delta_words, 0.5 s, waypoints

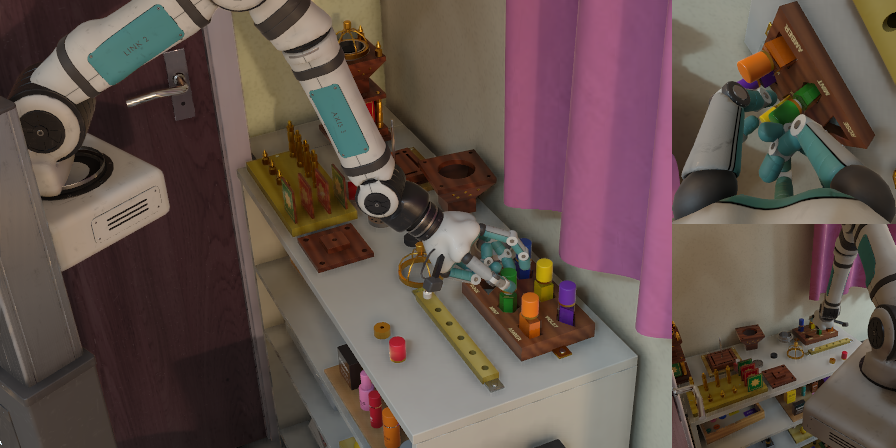R 186 1028 1358, 74 67 -9, -10 23 97, 31, tips 0 -26 146, -22 7 87, -9 -14 111, -16 22 146, -39 -13 146. Base. Camera 1115, -4 55 83, 100 8 0

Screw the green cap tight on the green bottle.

R right 3 near 3 ccw 34 open 2t500500500i501499506m498498493r500501500l500500500 B500500500
